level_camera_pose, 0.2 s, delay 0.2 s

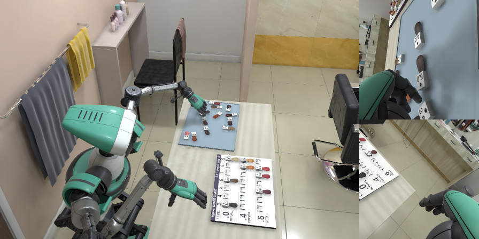R 5 1019 838, 1 100 1, 99 -1 10, 96, tips 15 -12 123, 21 106 124, 4 106 125, -13 107 122, -28 104 102. L 113 1326 1800, 42 87 27, -55 0 84, 24, tips 15 -19 124, 15 -74 125, 6 -44 74, -10 -40 66, -21 -39 59. Base. Camera 2191, -1 61 79, 100 2 0
R501755459501600501599499510096t500500500i500500500m500500500r500500500l500500500 L528832700542587527445500584024t500500500i500500500m500500500r500500500l500500500 B500500500

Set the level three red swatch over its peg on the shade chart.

L528833700542587527445500584016t500494500i500506500
